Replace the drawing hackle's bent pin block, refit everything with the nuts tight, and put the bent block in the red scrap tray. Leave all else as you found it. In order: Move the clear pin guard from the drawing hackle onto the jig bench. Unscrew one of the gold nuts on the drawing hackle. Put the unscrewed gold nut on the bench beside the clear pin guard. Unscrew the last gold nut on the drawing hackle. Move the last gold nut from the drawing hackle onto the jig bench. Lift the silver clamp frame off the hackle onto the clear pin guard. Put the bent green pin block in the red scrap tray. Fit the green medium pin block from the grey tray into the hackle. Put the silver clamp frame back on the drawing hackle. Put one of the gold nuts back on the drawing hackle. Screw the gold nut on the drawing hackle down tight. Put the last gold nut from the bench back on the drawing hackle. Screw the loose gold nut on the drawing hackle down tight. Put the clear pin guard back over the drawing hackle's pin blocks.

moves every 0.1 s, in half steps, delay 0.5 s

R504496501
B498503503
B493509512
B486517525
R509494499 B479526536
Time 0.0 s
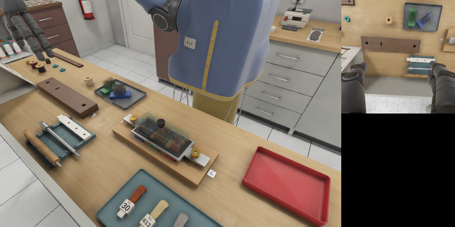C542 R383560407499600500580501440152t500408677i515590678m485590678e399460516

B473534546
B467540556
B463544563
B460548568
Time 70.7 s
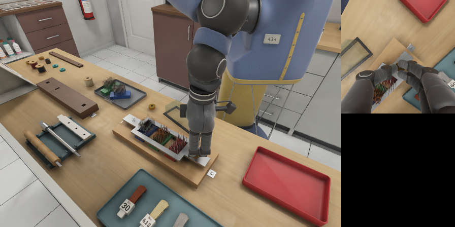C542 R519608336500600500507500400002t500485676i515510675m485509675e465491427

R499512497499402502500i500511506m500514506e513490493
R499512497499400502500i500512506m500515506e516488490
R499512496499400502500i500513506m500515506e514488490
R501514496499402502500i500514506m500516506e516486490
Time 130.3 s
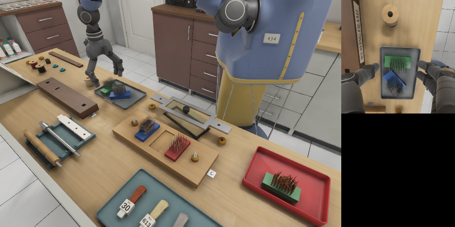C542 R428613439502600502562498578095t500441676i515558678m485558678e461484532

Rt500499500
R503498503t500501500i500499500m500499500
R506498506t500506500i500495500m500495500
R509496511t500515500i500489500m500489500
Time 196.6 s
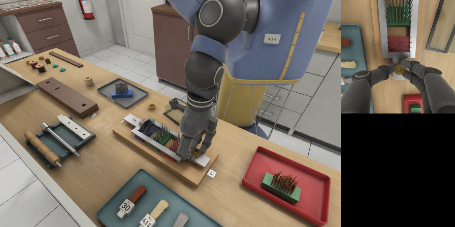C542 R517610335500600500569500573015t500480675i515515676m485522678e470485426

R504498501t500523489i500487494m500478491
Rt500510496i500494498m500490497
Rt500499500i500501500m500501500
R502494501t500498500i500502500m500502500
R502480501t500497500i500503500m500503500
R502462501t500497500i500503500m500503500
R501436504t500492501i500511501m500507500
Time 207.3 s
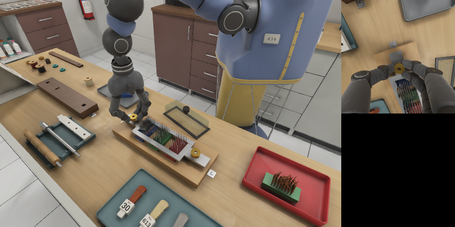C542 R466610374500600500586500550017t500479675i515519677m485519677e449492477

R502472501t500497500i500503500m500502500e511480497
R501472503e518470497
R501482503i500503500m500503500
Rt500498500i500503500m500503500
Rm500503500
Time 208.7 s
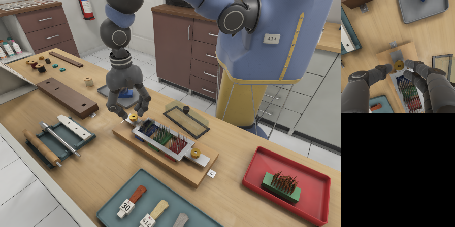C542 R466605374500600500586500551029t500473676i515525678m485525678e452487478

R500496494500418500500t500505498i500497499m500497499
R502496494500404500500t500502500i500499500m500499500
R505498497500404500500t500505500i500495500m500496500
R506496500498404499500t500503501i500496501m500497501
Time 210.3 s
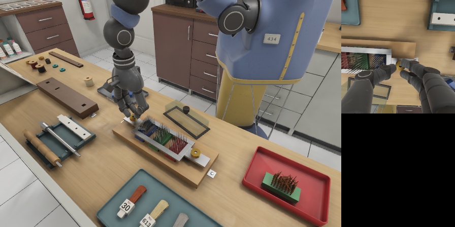C542 R468605373500600500411500546009t500484676i515515678m485515678e465468473

R499520502498518499500
R503516499500564500500
R505516497503592499500
R503516497501600498500i500503502m500503502
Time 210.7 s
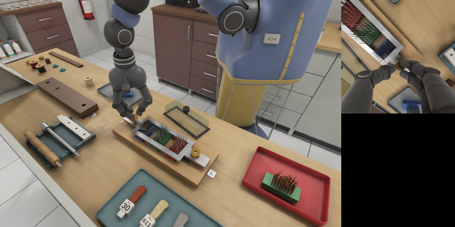C542 R468606374500600500402500480008t500484676i515515678m485514678e470463471

R503516497499600497500
R501516498499598497500i500504503m500503503
R501516498499598497500m500503503
R501516498501600498500i500505503
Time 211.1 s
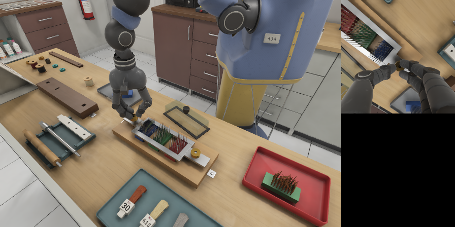C542 R468606374499600500404499528007t500484676i515513676m485514677e467467471

R498516499500600500500i500505503
R498516499498598499500i500505503m500503503
R497516501498598499500i500506503
R497518503498600499500i500506503m500503503
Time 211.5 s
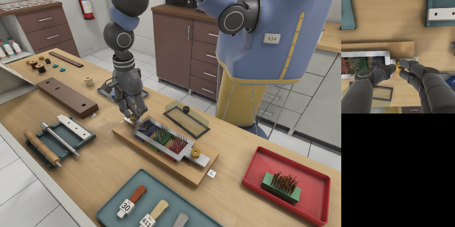C542 R467606373499600500440499580007t500484676i515513677m485514677e461473473

R499518504498600499500
R499518504498600499500m500504503
R498518506499600502500
R500518506499600502500i500507503e477538506
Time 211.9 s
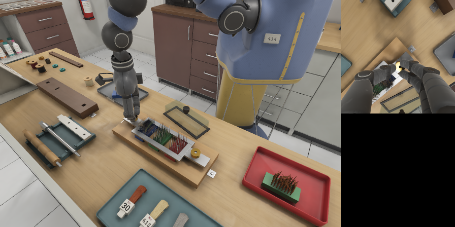C542 R466606373499600501509499600008t500484676i515513677m485514677e457480474

R500518506499600502500i500507504m500505504
R500518506500598500500
R500518506500598500500i500508504m500506504
R502518507501600503500
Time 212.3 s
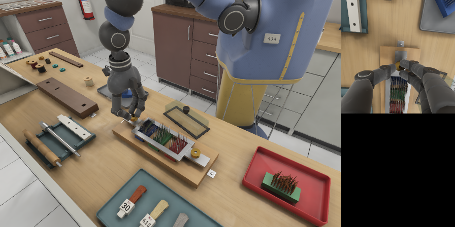C542 R465606373500600501580500560007t500484676i515514677m485514677e452486476

R504518508501600503500m500507503
R504518508501598503500i500509503
R504518508502596501500m500508503
R505518506502592501500i500510504
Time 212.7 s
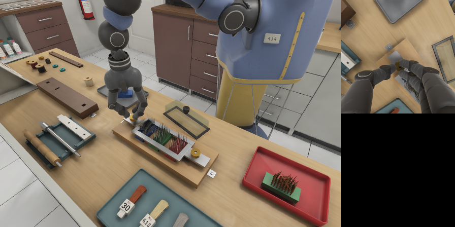C542 R465606374501600500600499501007t500484676i515513678m485513678e449492478

R507518504504588501500m500509504e502496492
R506518506504588501500i500511504e509482490
R507518504504588501500
R507518504502588501500i500512504m500510504
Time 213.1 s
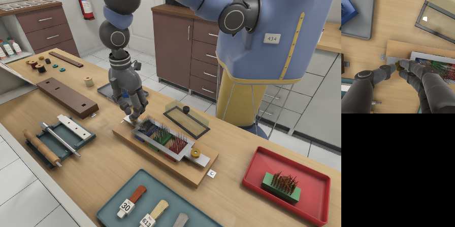C542 R465606375501600499575499434007t500484676i515513678m485513678e445499480

R507518504502590501500
R508518502503590499500i500512504e496508492
R508518502503588499500m500510504e507486490
R508518502503588499500i500513505m500511505e501500490
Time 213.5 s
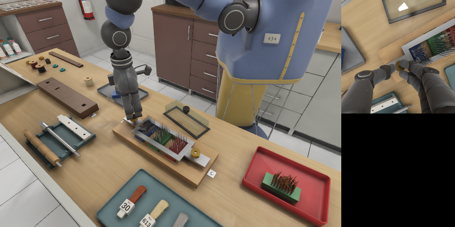C542 R466606375500600499520499402007t500484676i515513678m485513677e446497480

R506518502503578499500
R504518501503544499500
hold
R501518503501504496500i500513504
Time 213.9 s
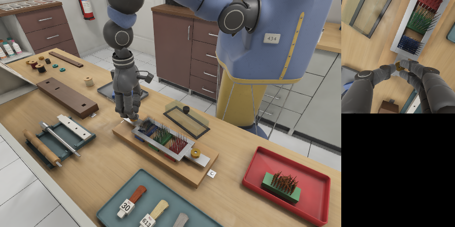C542 R467606375500600499456499410008t500484676i515513677m485514677e446497480

hold
hold
R503518503503502499500
R503514503
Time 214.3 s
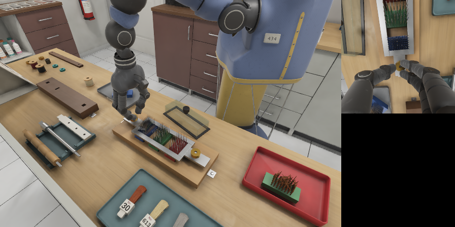C542 R468606375499600499428499431008t500484676i515514678m485515678e446497479

R502502501i500512504e509482497
R501492503501490498500e521460498
R499492504501454498500i500509503e518464501
R498492506501422498500i500495498
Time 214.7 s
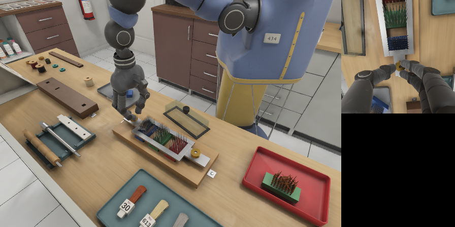C542 R468606375499600499427499431009t500484676i515515678m485515678e446497480

R498492506498410499500i500490497m500496498
R499494504498408499500i500490497m500492496
R497496503500408500500i500494498m500492496
R497498501500406500500m500495498e516474490
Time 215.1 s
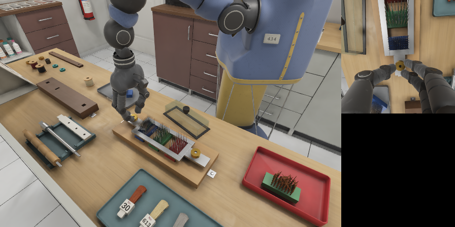C542 R467605375500600500439500421018t500484677i515526682m485522682e450490479

R498498499500404500500
R498496499498408499500
R496496499498412499500e501500498
R496498499498412499500
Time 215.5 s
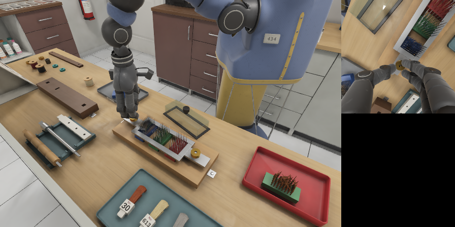C542 R466604376500600500504500400011t500484676i515517679m485517679e453485479

R499498497500410500500
R501496496499406502500
R501496496497404501500
R501498498498404499500
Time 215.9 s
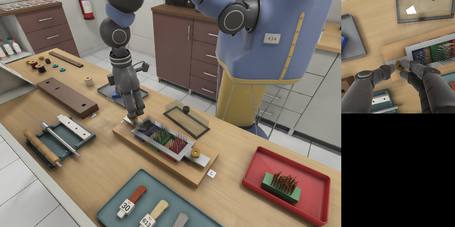C542 R465604375501600500573500432009t500484677i515516678m485515678e456480478

R501496498500404500500
R503498497500404500500e525472480
R506496495498404499500
R505496497498402499500
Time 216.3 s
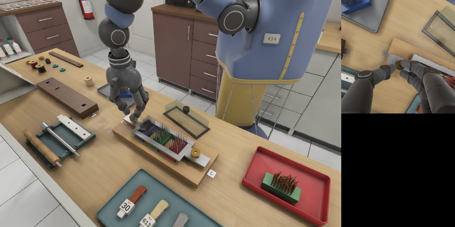C542 R465604374500600500599500488009t500484677i515516678m485515678e460475476

R504496499498400499500
R506498500498400499500
R508496500497400501500e529472480
R508496500499400502500
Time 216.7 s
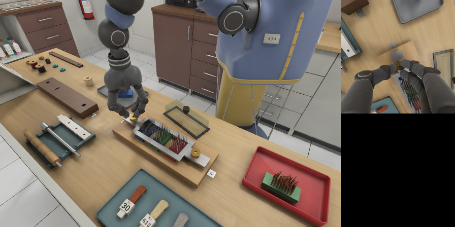C542 R465604373500600501576500565009t500484677i515516678m485515678e465468473

R510496503500400500500
R507498504498400499500
R505496504498400499500
R505496504498398499500
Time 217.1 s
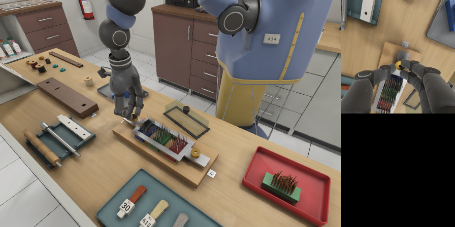C542 R466605372499600500510500600009t500484677i515516678m485515678e472462469

R505496506500398500500e532476478
R506496506500400500500
R506496506498402499500
R504498508498402499500
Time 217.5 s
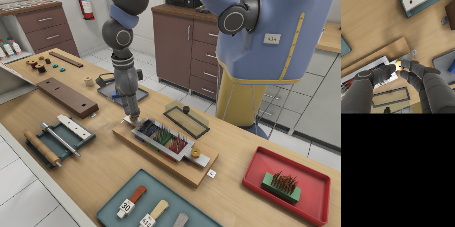C542 R467605373500600500446500584009t500484677i515516678m485515678e479455466

R500500508500410500500
R501510504500444500500e493510487
R501520503500486500500e451538508
R501516503500528500500e435550520
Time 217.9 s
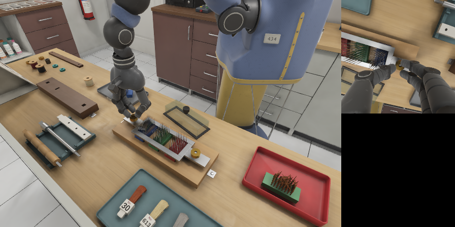C542 R468604373500600500403500523009t500484677i515516678m485515678e487450463

R504514501501560498500
R504514499501572498500
R505514497501582498500i500502502m500503502
R505514497501594498500
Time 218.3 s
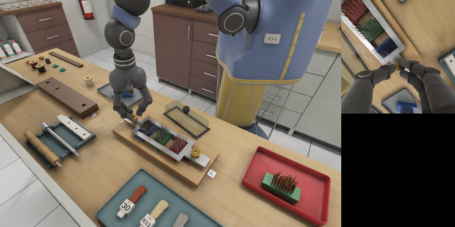C542 R468606374499600500401499484008t500484677i515514677m485514677e486450462

R503514499501600498500i500503503m500502503
R500514500499602497500m500502503
R500514500499602497500
R500516500501602498500i500504502e460542507
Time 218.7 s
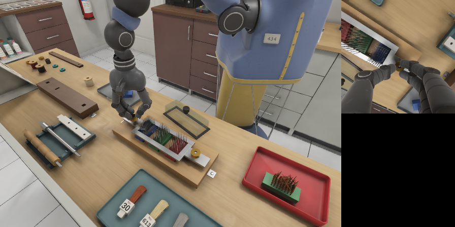C542 R468606373499600500408499539008t500484677i515513677m485514677e478456466

R498516499500604500500e463540505
R498516499500604500500i500505502e459544510
R497516501498604499500i500505503m500503503e456548514
R497516503498602499500e460546515
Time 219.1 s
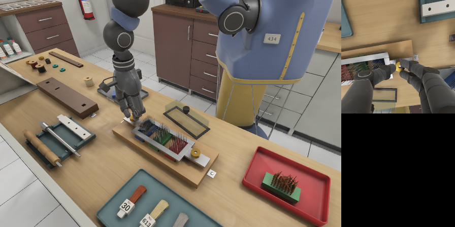C542 R467606373499600500451500587007t500484677i515513677m485514677e471463469

R499516504497600501500
R499516504499600502500i500505503
R499516504500600500500m500504502
R499516504499600502500
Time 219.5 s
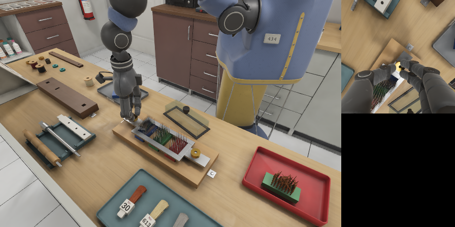C542 R466606373500600501535499594008t500484677i515514678m485514678e465469471

R500516506499598502500i500506502m500505502
R502518507499598502500
R502516507499598502500e477534507
R502516507501594503500m500506503e489518503
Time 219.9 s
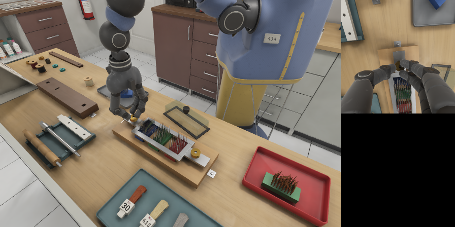C542 R465606373501600501589499546008t500484677i515514678m485514678e459476474

R502516507501590503500i500507503e487520500
R502516507501592503500m500507504e480530504
R504516508502596501500i500507504e478536504
R505516506502598501500i500507504m500508504
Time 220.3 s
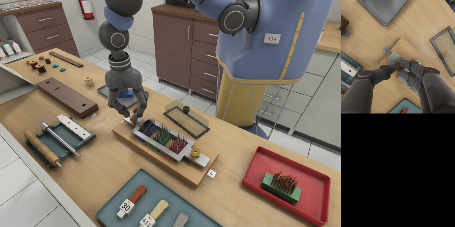C542 R465606374501600500597499476007t500484677i515514677m485513677e455482477

R506516506502598501500i500508504
R506516506504596501500
R507516504504596501500i500509504m500509504
R508516502504596501500
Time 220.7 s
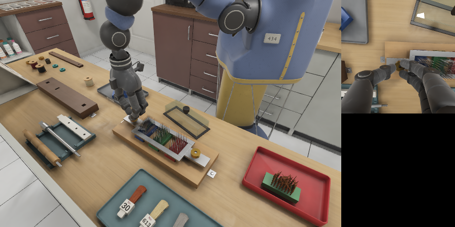C542 R466606375501600499566499425007t500484677i515514677m485513677e452486479

R507516504503594499500i500510504
R508516502503594499500m500509504
R506518502503594499500i500510504e489526488
R506518502503568499500i500510503e493518489
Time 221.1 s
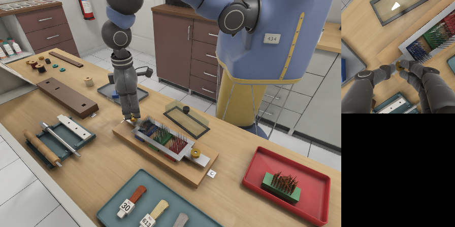C542 R467606375500600499492499400007t500484677i515513678m485514678e448493480

R503516503503530499500i500511503e494514492
Re494516494
hold
Ri500510504
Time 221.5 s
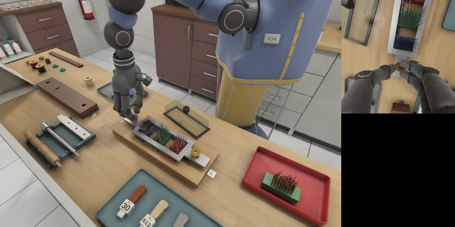C542 R467606375500600498436499423008t500484677i515513678m485515678e446497480

R503508503e503494497
R503494503e518466497
R501490504501474498500m500508504e520462498
R498492506501436498500
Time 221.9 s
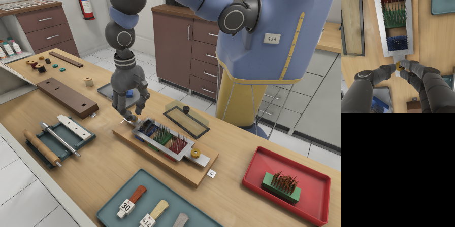C542 R468606375499600499427499432009t500484677i515515678m485515678e446497480

R498492506500414500500i500495498m500502501
R497492503500408500500i500492497m500495497
R497494501498406499500i500492497m500493496
R497498503498406499500i500495498m500494497e514480496
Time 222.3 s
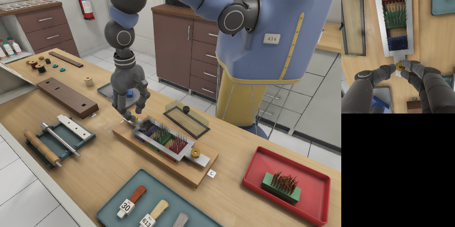C542 R467605375500600500438500422016t500484677i515524681m485521681e450491479

R497498503500406500500
R498496499500406500500
R496496499500408500500e504494493
R496498499498412499500
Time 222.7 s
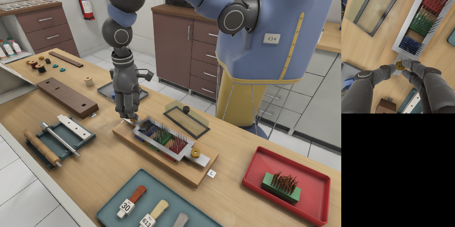C542 R467604376500600500494500400012t500484677i515517679m485518679e452485480

R499498497498412499500
R501496498499408502500
R501496496499404502500
R501498496498404499500
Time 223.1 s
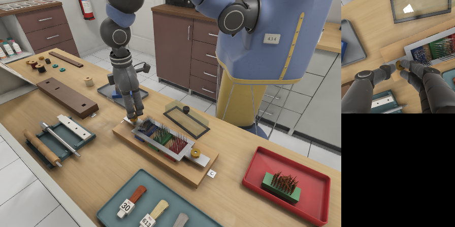C542 R465605375500600501567500426009t500484677i515515678m485516678e456480478

R501496496498404499500
R501496496500404500500e522472482
R503496497500404500500
R505496497498402499500
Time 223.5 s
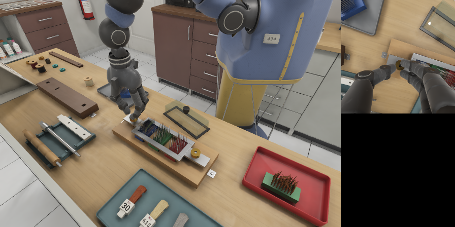C542 R465605374500600501598500479009t500484677i515515678m485516678e460475476

R504498499498400499500
R506498500498400499500e527472479
R509496499498400499500
R508496500497400501500
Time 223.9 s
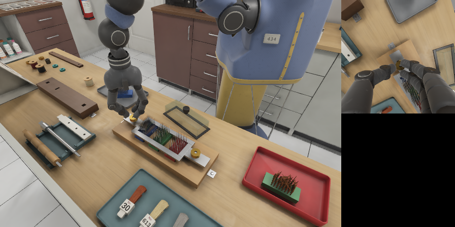C542 R465605373500600501587500549009t500484677i515515678m485516678e465469473

R508498502498400499500
R508496502500400500500
R507496504500398500500
R507496504498398499500
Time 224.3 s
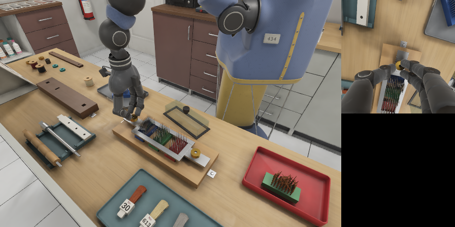C542 R466605372500600500529500596009t500484677i515515678m485516678e472462469

R505496506498400499500e533478483
R505496506498400499500
R504496508500400500500
R504496508500402500500
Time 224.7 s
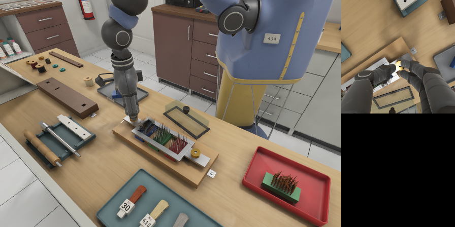C542 R467605373500600500454499589009t500484677i515515678m485516678e478456466

R502498507498406499500
R502504507498426499500e504498489
R503516505500462500500e469522499
R502520501500504500500e437546514
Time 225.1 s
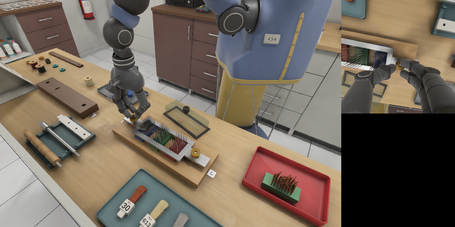C542 R468605374500600500405500532009t500484677i515515678m485516678e487450463

R500514500500542500500e438548518
R503514499500566500500
R505512497501576498500i500503502
R505512497501586498500i500504503m500503503
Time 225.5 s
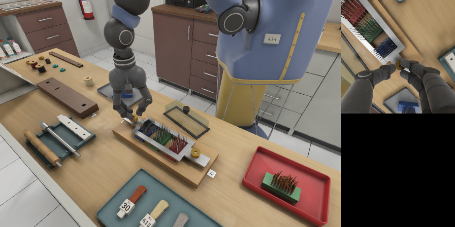C542 R468606374500600500402500480008t500484677i515515678m485515678e488449461

R503512497501596498500i500505503
R501512498499600497500
R499514497498602499500i500505503m500502503
R498514499500604500500i500506503
